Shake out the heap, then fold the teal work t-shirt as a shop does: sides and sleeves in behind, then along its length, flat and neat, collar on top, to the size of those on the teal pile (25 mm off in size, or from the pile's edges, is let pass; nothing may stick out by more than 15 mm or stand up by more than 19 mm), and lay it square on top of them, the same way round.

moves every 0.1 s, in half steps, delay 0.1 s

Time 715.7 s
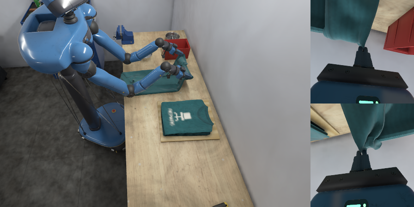C554 R568740482584552514486496599004e455754454 L559740548585552510486504599002e442753543

R465452492499500494500 L463454493504500494500
R464454495499502494500 L464454495504500494500
R464456495497502495500 L464454495504498494500
R463454493496500493500 L463454493504498494500
R462454494498500492500 L463456493504500494500
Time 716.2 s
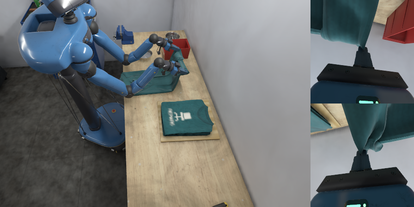C554 R558727480588547513487498599004e452756455 L549727546588547512486502599002e439755542

R462458494499500494500 L463458493504500494500
R471464494499500494500 L469464495502500495500
R480474496 L479474497503500496500
R490488498499500498500 L490488498
R497496499
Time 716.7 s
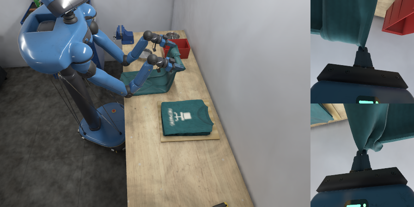C554 R549717478590542513486500599004e451757456 L540717545590542513486500599002e438756540

hold
hold
hold
hold
L499498503
hold
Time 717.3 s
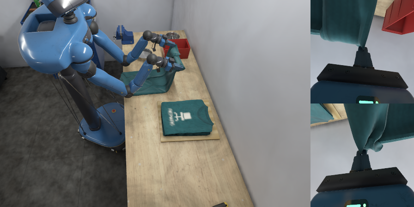C554 R549717478590541513486500599004e451757456 L540717545590542513486500599002e438756540

hold
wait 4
B496500500
B486500500
B472500500
B458500500
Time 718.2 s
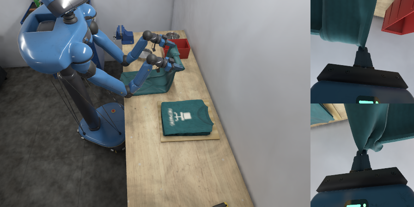C554 R548717478590542513486500599004e448757455 L539717545590542513486500599002e436755540

B448500499
B443500499
B443500499
B448500500
B457500500
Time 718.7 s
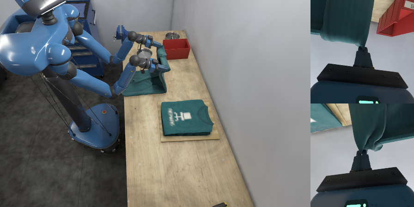C554 R515716473590541512486500599004e415757450 L506716539590541513486500599002e403755535

B468500500
B481500499
hold
hold
hold
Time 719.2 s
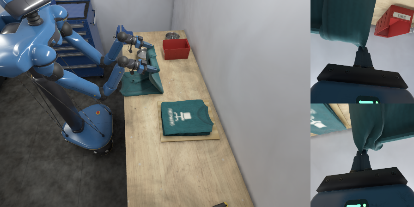C554 R503716470590541512487500599004e406757448 L494716537590541513486500599002e394755533

hold
hold
hold
hold
hold
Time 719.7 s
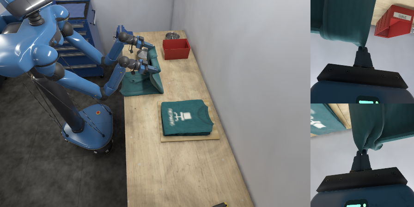C554 R504716471590541512487500599004e406757448 L495716537590541513486500599002e394755533

hold
hold
hold
hold
hold
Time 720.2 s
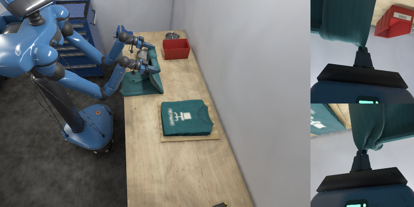C554 R504717471590541512487500599004e406757448 L496717537590542513486500599002e394755533

hold
R493506499 L490506498
R480514496 L480514496
R469522495501498497500 L469522495501502497500
R462528494500496496500 L460528495500504496500
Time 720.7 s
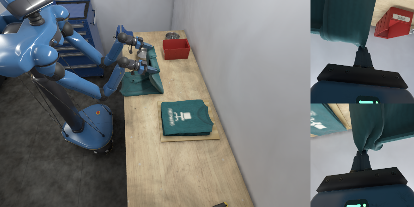C554 R503718470590541512487500599004e404758448 L494718537590542513486500599002e392757533

R459532493 L457530494500504496500
R460532495501498497500 L459532493
R462534494501498497500 L461536492501502497500
R463536493501498497500 L463536493501502497500
R462536494501498497500 L463534493501502497500
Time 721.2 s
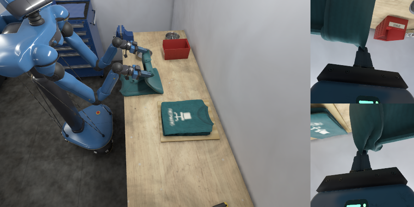C554 R492727469591538515484500599004e391766443 L483727535592538510489500599002e378766534

R462536496499498498500 L462534494501502497500
R464536495499498498500 L462536494501502497500
R464536495501498497500 L464538495499502498500
R464538495501496497500 L464540495499502498500
R464540495 L464538495501502497500
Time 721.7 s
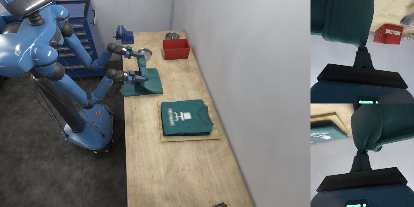C554 R482737467592536517482500598004e375772438 L472737533593536509491500600002e361772535

R465540492499498498500 L464540495501502497500
R466538494501498497500 L467538496501502497500
R472532498 L474532497
R481524498 L481524498500502500500
R490512498 L490512498
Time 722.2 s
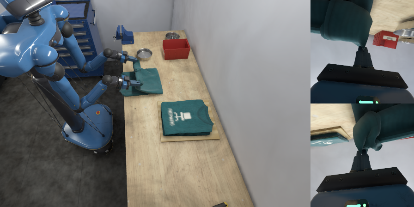C554 R472747466592534519480500598004e358775432 L463747532594534507492500600002e345775536

hold
hold
hold
R500500500499500498500 L500500500
hold
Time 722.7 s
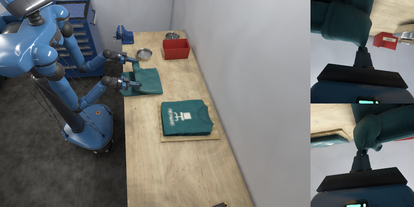C554 R471749466592534519480500598004e356775431 L462749532594534506493500600002e342775537

hold
hold
hold
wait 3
R496504500501500497500 L496504500501500497500
R490510498500500496500 L488510499501500493500
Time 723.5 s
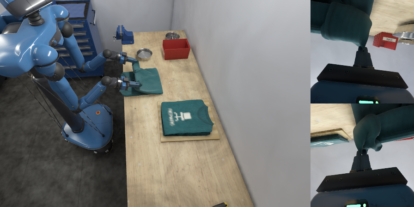C554 R471749466592534519480500598004e356775431 L462749532594534507493500600002e342775537

R483516497500500491500 L481518498500500491500
R477520498503500488500 L477520498501498488500
R474522497503500488500 L476522496500498487500
R475522494503502488500 L476522496500500487500
R478522495503502488500 L476522496503500488500
